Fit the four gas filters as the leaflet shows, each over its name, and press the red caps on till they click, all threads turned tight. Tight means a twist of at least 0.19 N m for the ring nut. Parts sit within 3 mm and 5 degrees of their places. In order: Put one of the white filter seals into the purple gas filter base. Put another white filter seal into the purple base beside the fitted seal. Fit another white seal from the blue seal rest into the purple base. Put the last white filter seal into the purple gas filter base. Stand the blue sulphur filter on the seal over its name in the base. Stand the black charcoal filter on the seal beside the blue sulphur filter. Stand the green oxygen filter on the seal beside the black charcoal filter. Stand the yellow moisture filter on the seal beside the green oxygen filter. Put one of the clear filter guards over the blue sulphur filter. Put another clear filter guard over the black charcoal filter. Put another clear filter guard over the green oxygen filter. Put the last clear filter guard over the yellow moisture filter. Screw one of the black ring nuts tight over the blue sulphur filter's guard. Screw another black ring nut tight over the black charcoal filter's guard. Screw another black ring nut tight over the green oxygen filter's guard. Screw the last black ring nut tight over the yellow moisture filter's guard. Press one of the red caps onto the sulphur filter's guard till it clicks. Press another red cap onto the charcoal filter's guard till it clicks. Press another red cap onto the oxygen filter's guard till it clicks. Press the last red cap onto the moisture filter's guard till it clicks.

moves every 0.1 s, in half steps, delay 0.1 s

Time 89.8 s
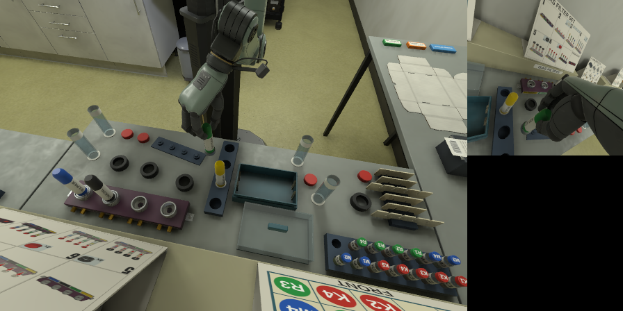C555 R482611348501600501425501434018t519536648i532573650m508574649r487550569e517603440

R418488431498484502500
R417492429498484500500
R418496431498484500500
R420500431498484502500
R420504431498484502500
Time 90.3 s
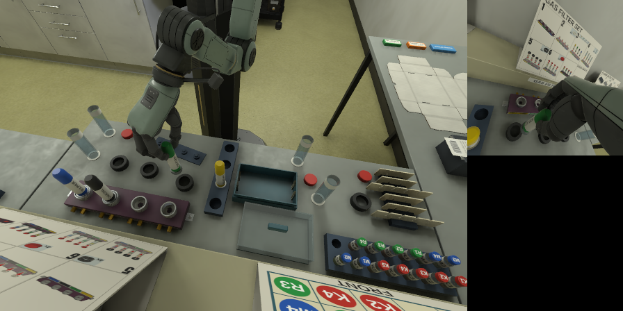C555 R459609329501600501436501423018t519536648i532573650m508574649r487551568e505597420

R420510431498484500500
R424516434498486500500
R442524450498490502500
R464528468496494502500
R486518485
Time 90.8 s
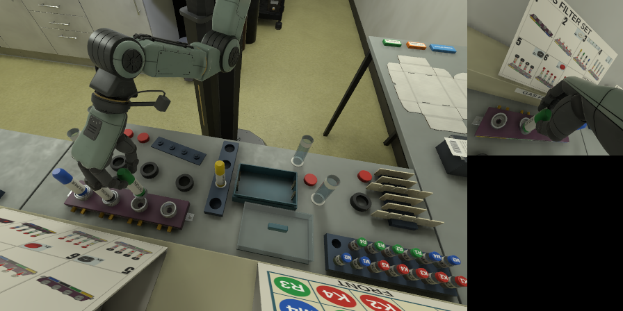C555 R437612311500600501448501415018t519536648i532573650m508574649r487551568e491588406

R500506496
hold
hold
hold
hold
